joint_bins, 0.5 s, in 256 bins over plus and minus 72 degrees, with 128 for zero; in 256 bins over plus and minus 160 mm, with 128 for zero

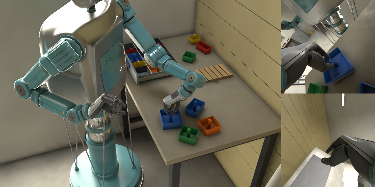R joints -48 -1 11 139 -5 35 15, 307 -268 291, 99 1 -11, 11 0 99, 11, tips 15 28 125, 15 65 126, 6 43 74. L joints 45 -5 -33 61 54 -112 -107, 409 18 58, 0 -1 -100, 85 53 -1, 1, tips 15 -34 124, 17 -57 126, 6 -43 64. Torso joints 356. Base. Camera 756 -1087 1107, -32 71 -62, 92 39 -3

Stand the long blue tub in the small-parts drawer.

128 128 128 128 128 128 128 31 128 128 128 128 128 128 128 128 128 128 129 129 133 130 124 132 0 128 128 128 128 128 128 128 127 127 128 128 128 128
